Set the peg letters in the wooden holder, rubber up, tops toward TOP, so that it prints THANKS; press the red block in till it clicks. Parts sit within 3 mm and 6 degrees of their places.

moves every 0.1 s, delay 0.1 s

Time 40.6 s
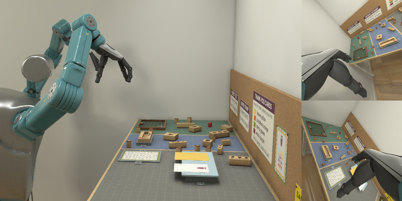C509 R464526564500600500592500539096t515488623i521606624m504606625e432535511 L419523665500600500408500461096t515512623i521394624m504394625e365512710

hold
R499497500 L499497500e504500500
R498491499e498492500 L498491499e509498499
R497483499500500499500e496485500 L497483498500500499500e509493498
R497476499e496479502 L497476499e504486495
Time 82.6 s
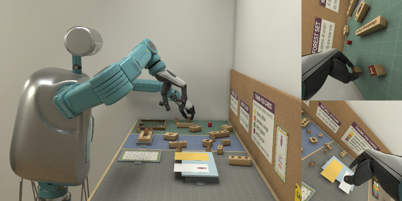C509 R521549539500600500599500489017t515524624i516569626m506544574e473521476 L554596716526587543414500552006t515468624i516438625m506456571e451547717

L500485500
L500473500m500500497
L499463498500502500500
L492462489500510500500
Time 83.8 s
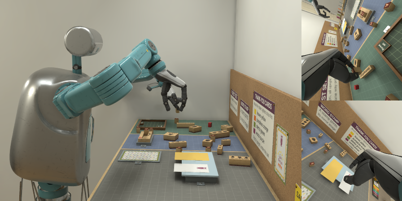C509 R521549539500600500599500489017t515524624i516569626m506544574e473521476 L532576683551586505492499600007t515468624i515438626m506455562e442544722

L466501448500547501500e524505487
L466501448500546501500e527504484
L467501448500546501500e532503479
L467501447499546501500e535503474
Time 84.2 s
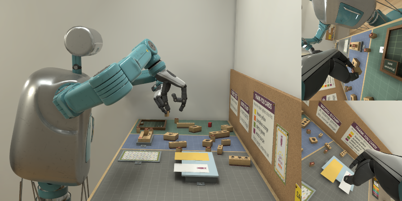C509 R521549539500600500599500489017t515524624i516569626m506544574e473521476 L517576660542586472556499583007t515468624i515438626m506455562e450546717

L468501446500546501500e538502468
L469502447500545501500e539502462
L470504449500543500500e537503458
L476515459500534500500e528507464
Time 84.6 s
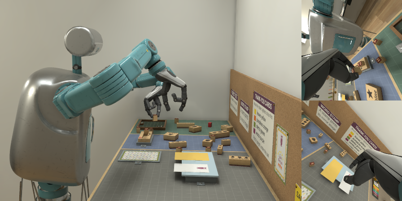C509 R521549539500600500599500489017t515524624i516569626m506544574e473521476 L502576637514587452596500528007t515468624i515438626m506455562e466547704

L483525472500523501500
L492525487500512501500
L497518496
L500510500
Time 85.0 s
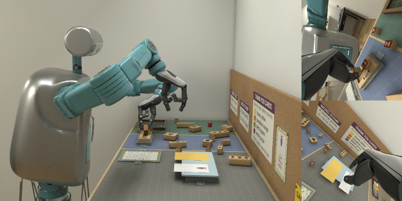C509 R521549539500600500599500489017t515524624i516569626m506544574e473522476 L494584624495587450600500491007t515468624i515438626m506455562e474551692

hold
hold
hold
hold
L500500501501500499500
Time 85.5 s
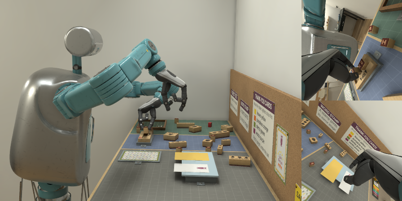C509 R521549539500600500599500489017t515524624i516569626m506544574e473522476 L494587624495587450600500491007t515468624i515438626m506455562e474553692

L500502502502499499500
L500503502
L500504501
L500504500
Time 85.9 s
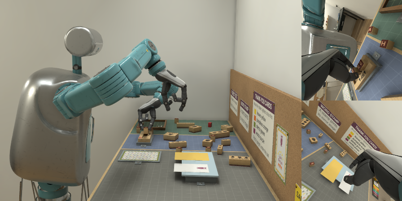C509 R521549539500600500599500489017t515524624i516569626m506544574e473522476 L494588624496587452600500492007t515468624i515438626m506455562e474553693

L500505500
L500506500
L500506500
L500504502
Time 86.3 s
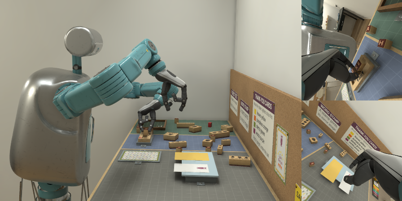C509 R521549539500600500599500489017t515524624i516569626m506544574e473522476 L494590624496587452600500492007t515468624i515438626m506455562e474554693

L501502503
L501502502
L500502501
hold
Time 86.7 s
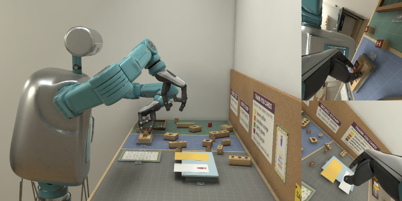C509 R521549539500600500599500489017t515524624i516569626m506544574e473522476 L494591625496587452600500492007t515468624i515438626m506455562e474554693

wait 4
Lt501495499i501505499
Lt501500500i500501500
Lt500501500i500499500
L500499500t500502500i500498500
L500494500t500502500i500498500
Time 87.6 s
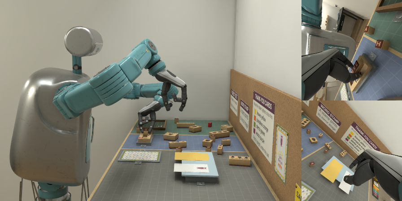C509 R521549539500600500599500489017t515524624i516569626m506544574e473522476 L494591625496587452600500492009t515470625i515436626m506455562e473554693

L500485500500499500500t500503500i500497500
L499473503502495500500t500505500i500495500m500501504e499481505
L498466507505489500500
L496474514510476501500m500501509
